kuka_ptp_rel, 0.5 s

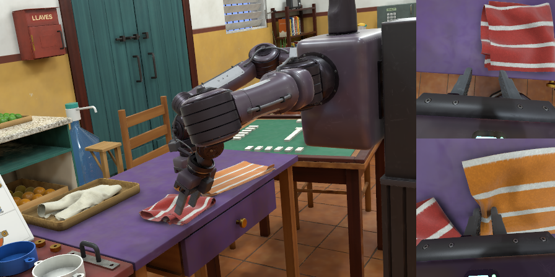R joints 96 -17 -124 50 -69 25 -10, 529 77 813, -1 -6 -100, -18 -98 7, 18. L joints 86 89 -102 140 -58 -33 -48, 391 292 861, 48 1 -88, 1 -100 0, 49. Torso joints 674. Base. Camera -427 1213 1341, 60 -77 -24, -80 -59 -11

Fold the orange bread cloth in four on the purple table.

R: PTP_REL {A1 0.00, A2 -0.28, A3 -0.15, A4 -0.21, A5 -0.23, A6 0.11, A7 0.04}
R: GRIP(14.3)
L: PTP_REL {A1 -0.02, A2 0.13, A3 -0.02, A4 -0.03, A5 0.13, A6 0.06, A7 -0.18}
